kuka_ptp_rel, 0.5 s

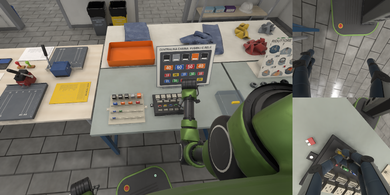R joints 27 5 100 -17 -86 -145, 443 -420 850, -15 21 -97, -42 87 26, 0, tips 0 -5 143, 12 9 147, -12 2 144. L joints 10 -38 111 -12 -108 -16, 129 253 720, 4 2 -100, -99 11 -4, 126, tips 0 75 145, 12 -74 147, -12 -74 147. Torso joints 662. Base. Head -21 56. Camera 97 -25 1655, 52 -20 -83, -35 -94 0

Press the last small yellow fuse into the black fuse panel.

R: PTP_REL {A1 0.02, A2 0.02, A3 -0.05, A4 0.01, A5 0.02, A6 -0.01}
R: GRIP(16.0)
R: SET_thumb({thumb_x 0.0, thumb_y -13.3, thumb_z 2.8})
R: SET_index({index_x 0.0, index_y 6.1, index_z 0.3})
R: SET_middle({middle_x 0.0, middle_y 10.5, middle_z 2.3})
L: PTP_REL {A1 -0.10, A2 0.01, A3 0.01, A4 0.05, A5 -0.03, A6 0.09}
